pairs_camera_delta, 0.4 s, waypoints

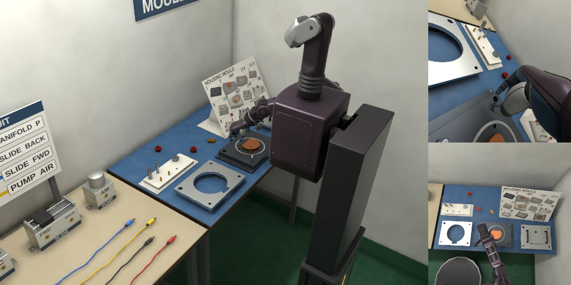R 94 -4 1687, -6 81 58, -99 -14 10, 9, tips 12 24 105, 12 55 106, 5 37 62, -8 34 56, -18 33 50. Base. Camera 1070, 0 -82 -57

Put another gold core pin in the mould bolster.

position x=-154 y=+28 z=-53 rotation rx=-0.5 ry=+12.8 rz=+6.7 grip=+1 thumb thumb_x=+0 thumb_y=+0 thumb_z=+0 index index_x=+0 index_y=+1 index_z=+0 middle middle_x=+0 middle_y=+0 middle_z=-1 ring ring_x=+0 ring_y=+0 ring_z=+0 little little_x=+0 little_y=+0 little_z=+0
